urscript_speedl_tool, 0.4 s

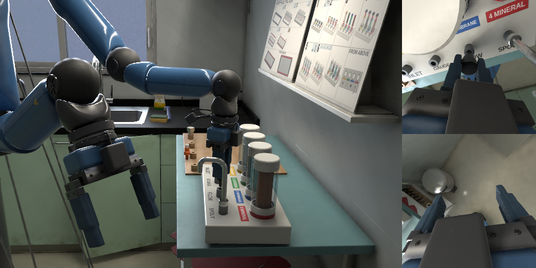R -107 284 481, 36 88 -30, -64 0 -77, 94. L 61 361 881, -1 100 0, -48 0 -88, 28. Base. Camera 486, 1 28 96, 100 -2 0

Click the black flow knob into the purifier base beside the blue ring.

speedl(in_tool([0.000, 0.000, 0.000, 0.00, 0.00, 0.00]), a=5) # right
rq_move(0) # right
speedl(in_tool([0.002, -0.001, 0.023, 0.00, 0.00, 0.00]), a=5) # left
rq_move(201) # left
set_base([0.000, 0.000, 0.000])
